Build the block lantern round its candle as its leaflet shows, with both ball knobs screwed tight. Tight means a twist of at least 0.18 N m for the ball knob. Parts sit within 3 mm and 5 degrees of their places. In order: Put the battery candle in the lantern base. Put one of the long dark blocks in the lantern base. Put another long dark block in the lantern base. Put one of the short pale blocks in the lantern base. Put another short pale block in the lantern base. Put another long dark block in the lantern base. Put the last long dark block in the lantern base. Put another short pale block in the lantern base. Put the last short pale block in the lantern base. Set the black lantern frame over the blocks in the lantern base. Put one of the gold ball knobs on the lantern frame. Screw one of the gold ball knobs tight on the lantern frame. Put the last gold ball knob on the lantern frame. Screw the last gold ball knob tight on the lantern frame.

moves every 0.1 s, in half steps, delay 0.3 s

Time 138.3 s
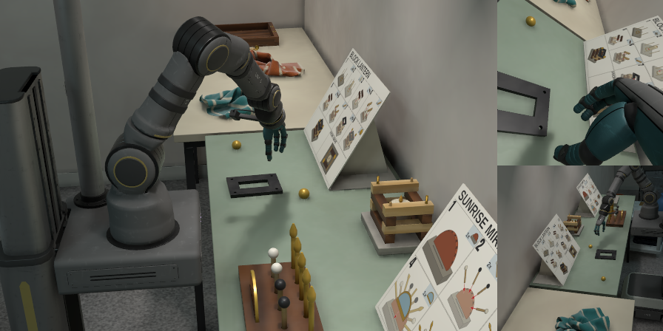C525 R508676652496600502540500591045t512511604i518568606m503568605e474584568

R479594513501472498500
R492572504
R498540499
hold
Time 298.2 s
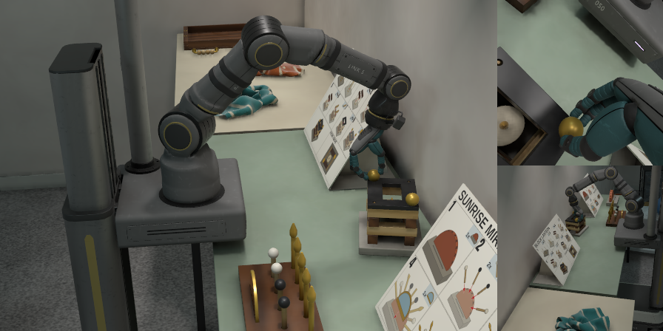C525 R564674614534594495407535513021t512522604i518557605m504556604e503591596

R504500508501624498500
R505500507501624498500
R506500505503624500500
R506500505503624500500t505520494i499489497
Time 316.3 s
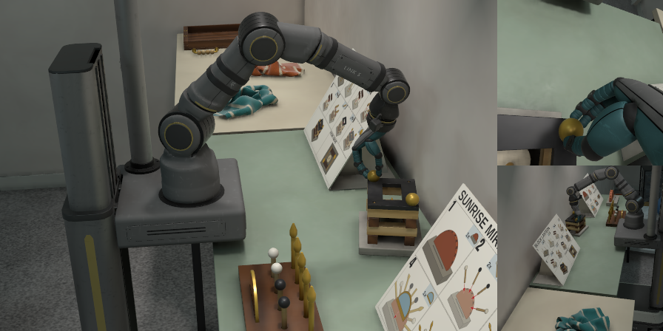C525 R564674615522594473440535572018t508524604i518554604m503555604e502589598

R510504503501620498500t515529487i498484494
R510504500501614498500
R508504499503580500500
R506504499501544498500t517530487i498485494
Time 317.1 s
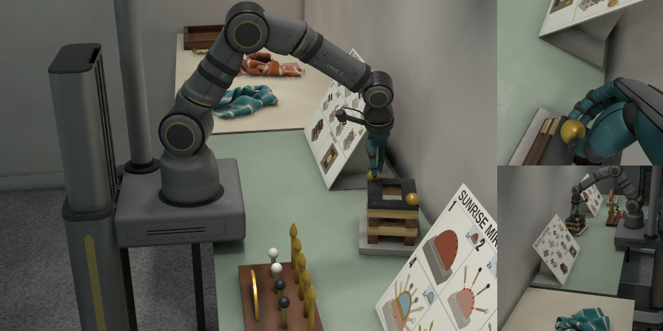C525 R564674615486594469539534585018t504524603i519552604m504557604e495584601

R503504500t513523492i498489496m500493498
Rt505508499i499496499m500498500
Rt499500500i500501500m500501500
Rt500499500m500501500
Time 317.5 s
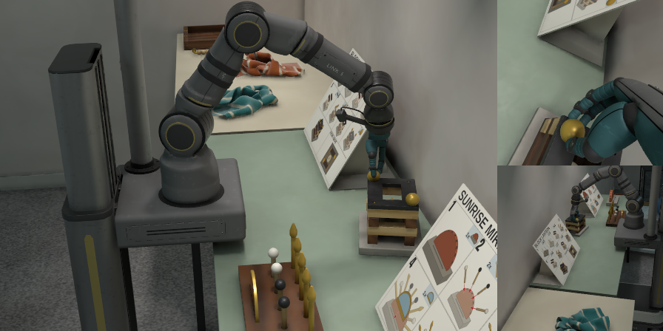C525 R564674615486594469539534585019t505523603i520553604m504557604e495584601

Rt501499500i500502500m500502500
Rt501499500i500502500m500503500
Rt502494500i500506500m500506500
Rt505492500i499509500m500507500
Rt506494501i498507501m500507501
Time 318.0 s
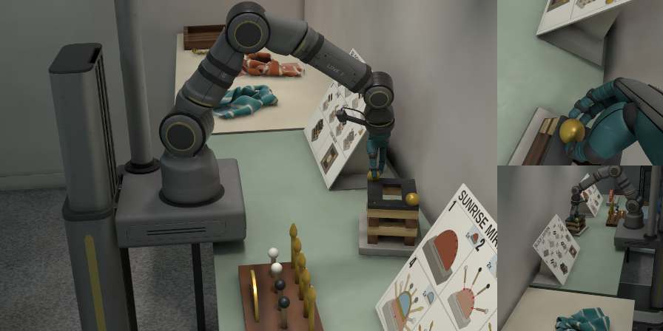C525 R564675615486594469540534585024t504520604i520555605m504559605e495584601

Rt505498501
R501500498500496500500t504500501m500500501
R500498500500480500500m500498500
R498498499500460500500
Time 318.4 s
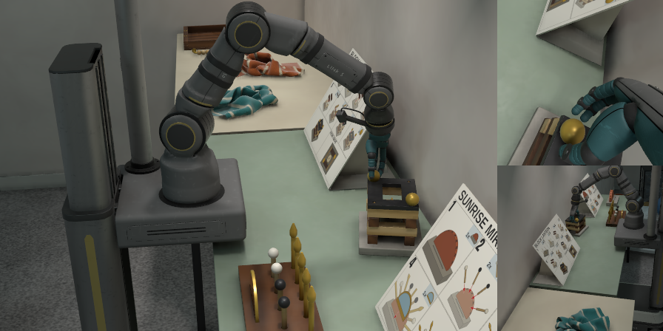C525 R564675615486594469540534585039t509514604i519564605m504566605e495584601

R496498499500430500500
R494500498500406500500
R494500498500390500500
R493500496500384500500
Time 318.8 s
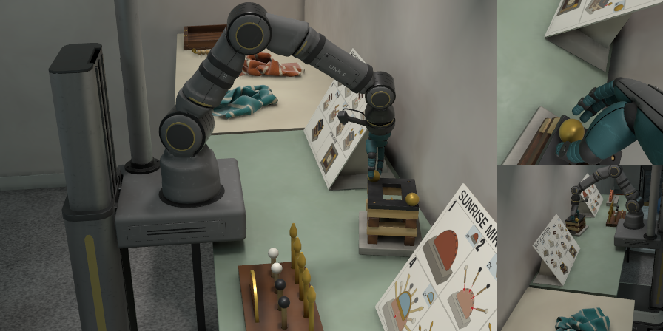C525 R564675615489594468532534588038t512514605i518564606m504565605e496585601

R494498495499384502500
R495500493499386502500
R498500496500402500500
R498500496500424500500
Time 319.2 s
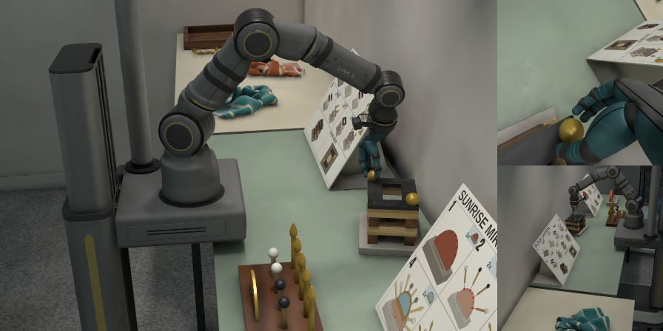C525 R564675615512594468468535588038t512514605i518564606m504565605e499587598

R500500497500456500500
R500498497
hold
hold
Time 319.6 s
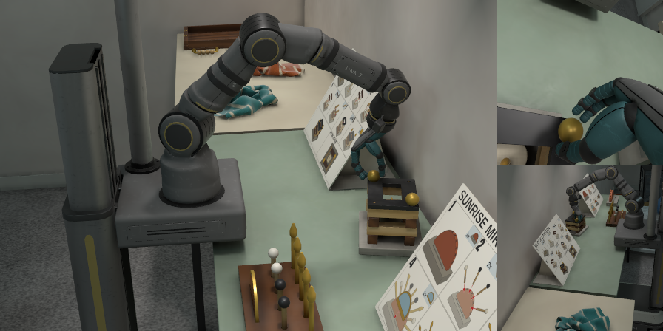C525 R564675615526594478429534561038t512514605i518564606m504564605e502590597

R500500500500500500500
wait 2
R500502500t500503500i500496500m500498500
Rt500509500i500491500m500492500
Rt500513500i500488500m500488500
Rt500506500i500494500m500490500
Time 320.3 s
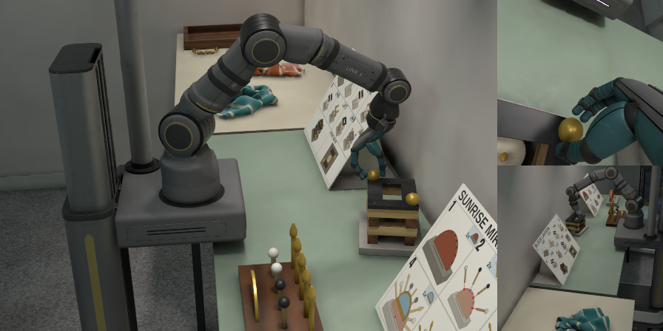C525 R564675615528594480424535555038t512514605i518564606m504564605e502590598

Rt501505499i499496499m500498499
R503504497t502519494i499488496m500494497
R501502498500506500500t503529488i499481492m500492496
R502502501500540500500t504531486i499479491m500490496
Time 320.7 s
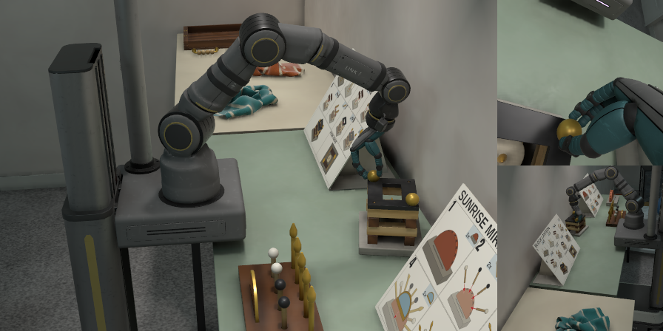C525 R564674615528594480424535555020t512522605i518554606m503555606e502590598

R505502504500580500500t504530487m501492497
R506502505500610500500i497481492
R508502506501622498500t508529488i497482493
R511502506501624498500t512527490i497483494m500491497
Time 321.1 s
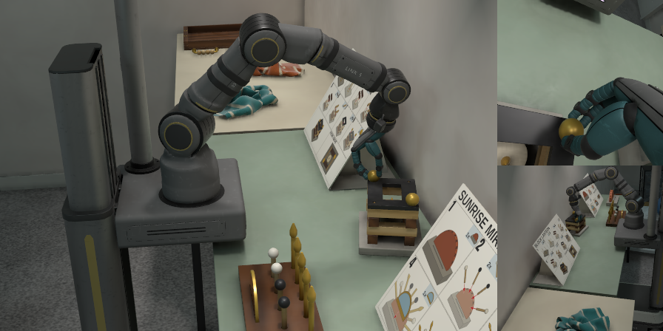C525 R564675615526594477431535563018t510523604i520552605m503554604e502590597

R510502503501618498500t515525491i499484495m499492498
R506502499501584498500t517523492i497486495m499494498
R504504498501546498500t518521493i498487495m500495498
Rt519519495i498488496m500496499
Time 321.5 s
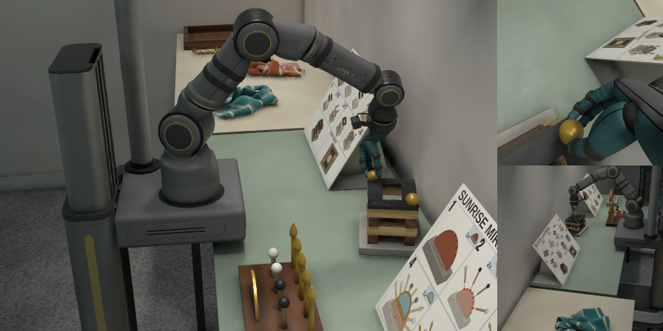C525 R564674615505594466487535593017t502524603i519552605m504554604e499587598

R504504498500506500500t515519495i498490496m500496499
Rt515520494
hold
Rt504515496i499492498m500496499
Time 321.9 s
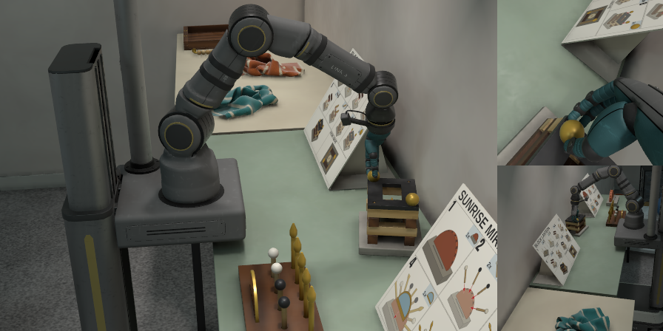C525 R564674615496594466513534593020t507522604i519552605m503556605e497585600

Rt494499501i500498500m500499500
Rt493489503i501502500m500501500
Rt493489502i500503500m500502500
Rt493490501i500503500m500503500
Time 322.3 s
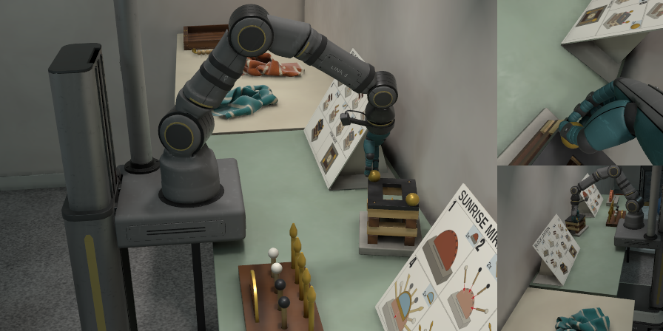C525 R564675616495594466513534593008t523532602i518550605m503555605e497585600

Rt493494500i500503500m500503500
Rt495493500i500507500m500506500
Rt497493500i500510500m501508500
Rt499495500i499508500m501505500
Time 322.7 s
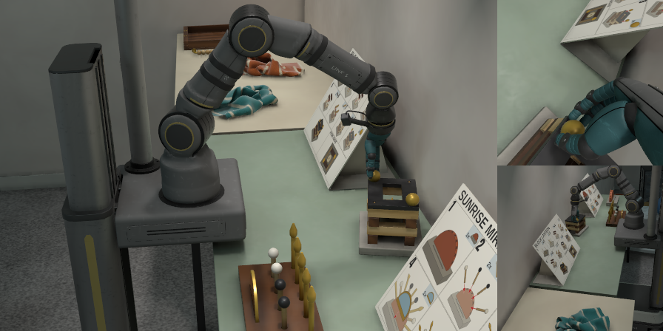C525 R564675615495594466514534593024t517520605i519554605m503558605e497586600

Rt500498500
hold
hold
hold
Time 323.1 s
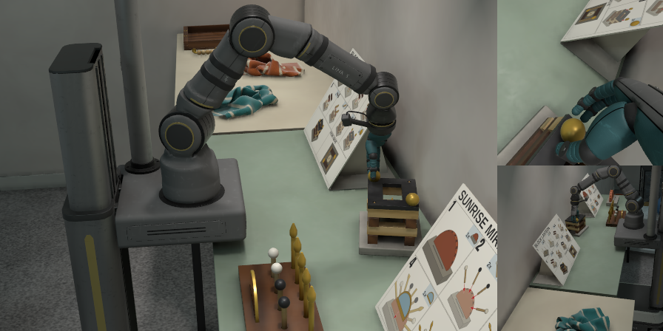C525 R564675615495594466514534593038t513514604i518564605m503565605e497586600

R500498500500480500500t500501500
R500498500500458500500
R498498499500426500500
R498498496500404500500
R494498495500390500500
R495500493499388502500
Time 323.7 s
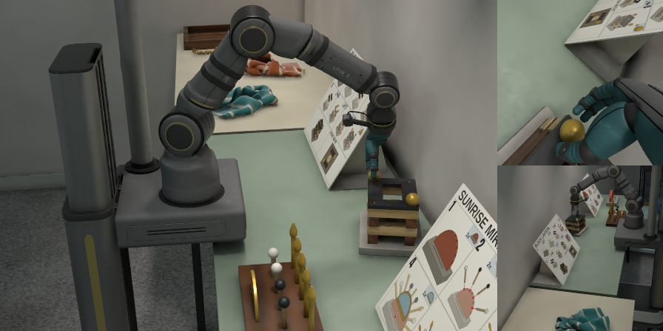C525 R564675615497594466509534593038t513514604i518564605m503565605e498586599

R497500495499404502500
R498500496499426502500
R498500496500456500500
hold
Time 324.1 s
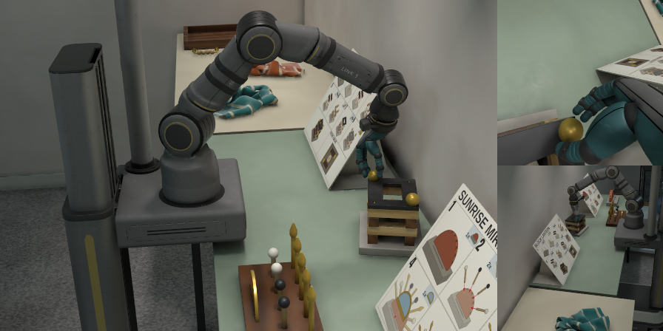C525 R564675615519594471451535580038t513514604i518564605m503565605e501589597

R500500500500494500500
R500500500
hold
hold
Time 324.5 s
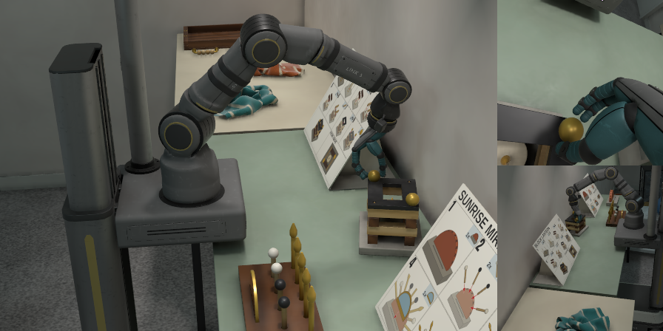C525 R564675615527594479427535559038t513514604i518564605m503565605e503590597

hold
R500500500t500503500i500498500m500498500
Rt500508500i500492500m500492500
Rt500512500i500489500m500489500
Rt500506500i500494500m500494500
Rt500509498i500496499
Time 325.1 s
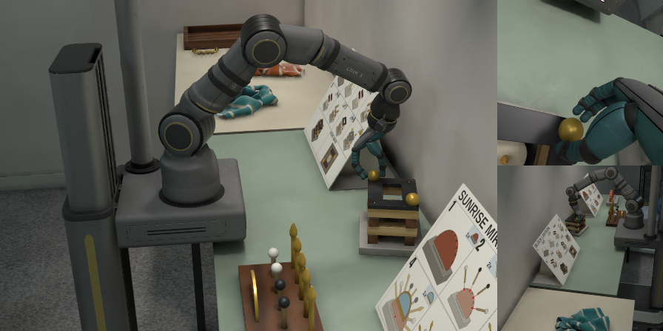C525 R564675615527594478427535558035t513516605i518563605m504564605e503590597

Rt501519493i499490496m500496498
Rt503529487i499483493m500492496
Rt503529487i499482493
R499502502500506500500t503530487i499481493m501491497
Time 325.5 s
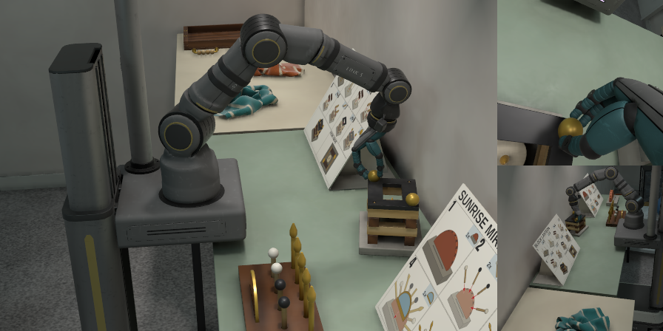C525 R564675615527594478427535558022t513522605i518556605m503556605e503590597

R502502504500540500500
R503502505500578500500
R505502507501608498500i500482494
R506502508501618498500
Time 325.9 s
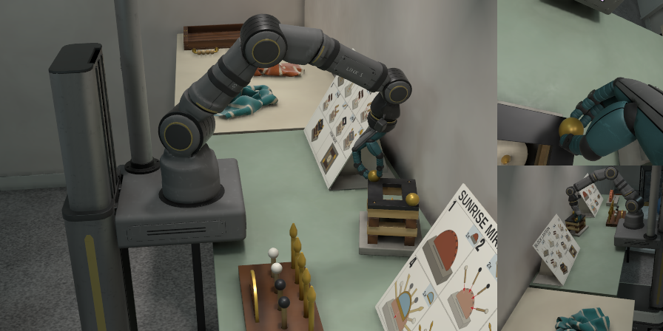C525 R564674615527594478427535559020t513523604i517555604m503555604e503590597

R509502508501622498500t510531487
R511502506501616498500
R510502503501584498500t517529488i497487494m499490496
Rt518528489i497487495m499493497
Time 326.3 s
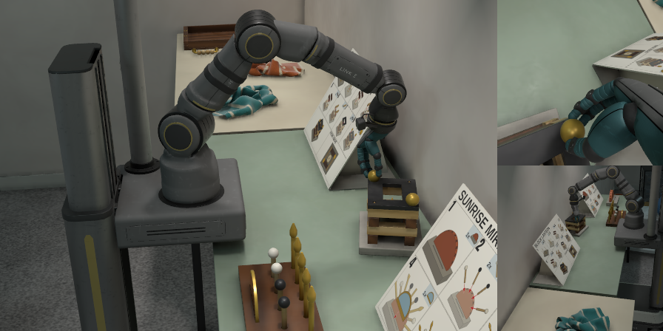C525 R564674615513594467466535587019t505523603i519553604m504556605e500588598

R501502498500516500500t520527489i497488495
Rt521527490m500494498
Rt520526490
Rt513521493i499489496m500496498
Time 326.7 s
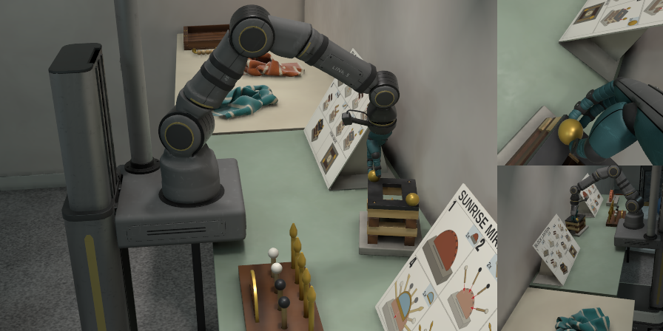C525 R565674616495594466516534593017t502525603i519553604m503554604e497586599

Rt505507499i500495499m500499499
Rt499499500i500499500m500501500
Rt500498500i500501500m500502500
R497502500t501498500i500501500m500503500
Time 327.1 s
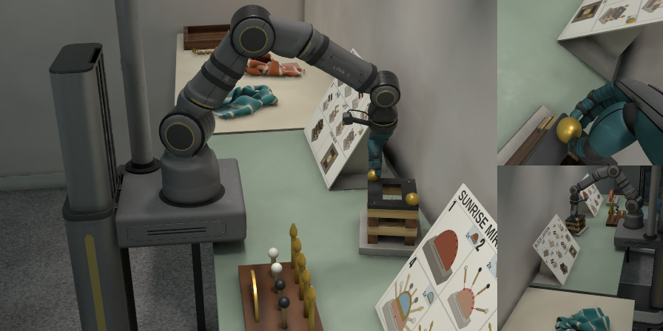C525 R565674615494594466516535592017t504525603i518555604m503554604e497586600

Rt502498500i500502500m500503500
Rt504493500i500506500m500506500
Rt508491501i500510500m500507501
R500500500t509492502i500507501
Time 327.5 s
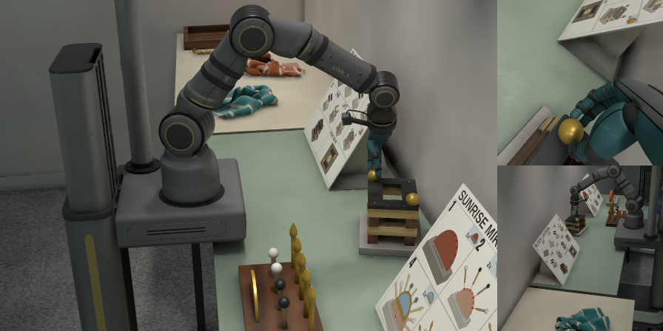C525 R565675615494594466517535592022t501521603i518556605m503557604e497586600

Rt506497501
hold
Rt502501500
Rt501501500
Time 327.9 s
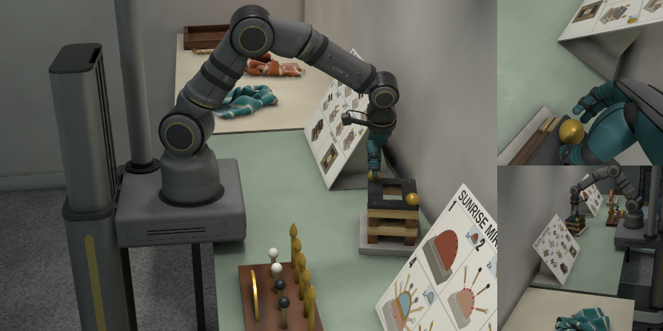C525 R565675616494594466517535592038t509514604i518564605m503563605e497586600

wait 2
R500486500i499500500
R501466498501502498500t501498500i499503500m501504500
R511434493504512498500t501492500i500508500m501509500
R521412484510528498500t500490500i500510500m500511500
R529414467518554494500
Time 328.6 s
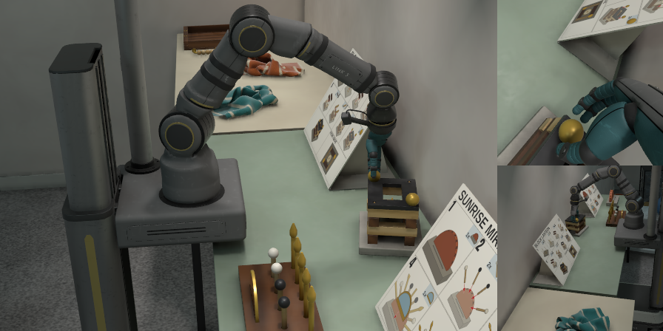C525 R565674616494594466517535592039t512514604i518565606m503564605e497586600

R527432455526576490500m500504500
R500448446530590483500
R468456445528594479500
R432460450523590478500
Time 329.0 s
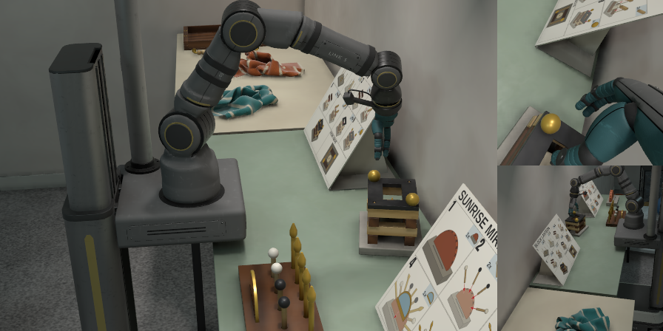C525 R568660613490596474536528589058t512504604i518575606m503575605e493583599

R416464454518582478500
R423474465512562482500
R442484476507542488500
R469492487
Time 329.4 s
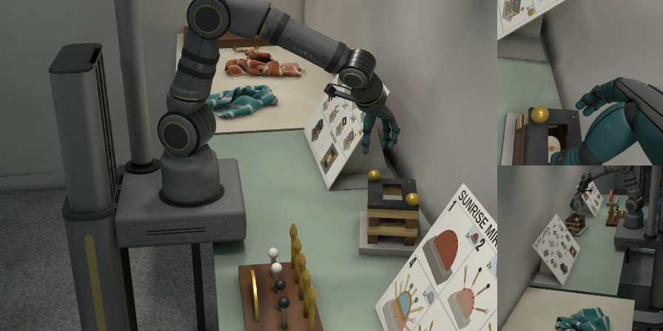C525 R564654605493599493576510564059t512504604i518575606m504576605e477576601

R488498495501508498500
R498500499
hold
hold
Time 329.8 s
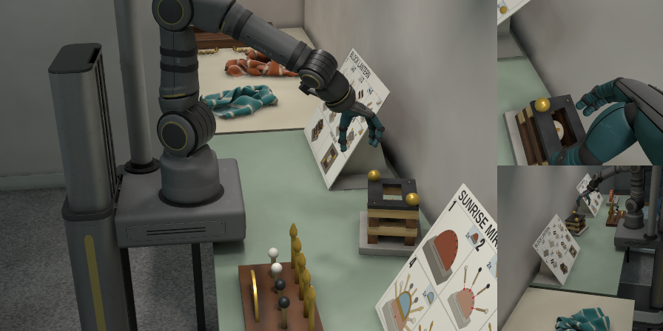C525 R553650601501600500592499538059t512504604i518575606m504576605e460574608

hold
hold
hold
hold
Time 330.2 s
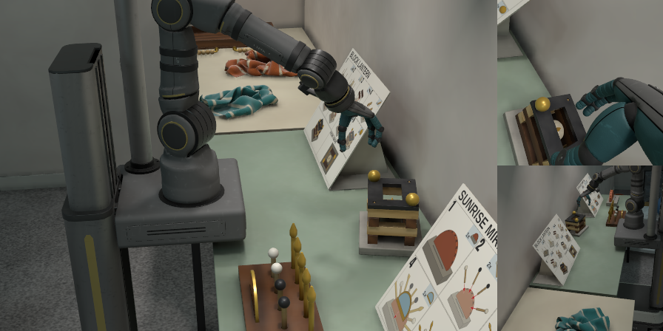C525 R553650601501600500593499538059t512504604i518575606m504576605e459574608

hold
hold
hold
hold
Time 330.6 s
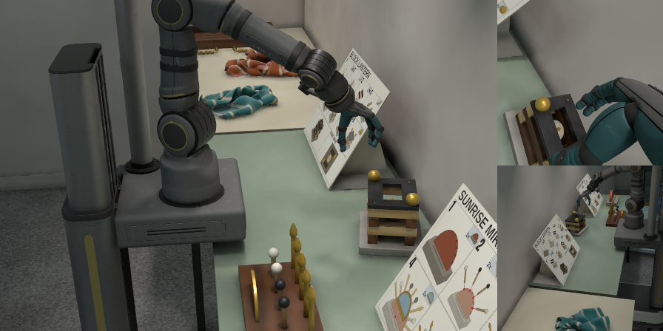C525 R553650601501600500592499538059t512504604i518575606m504576605e459574608

done
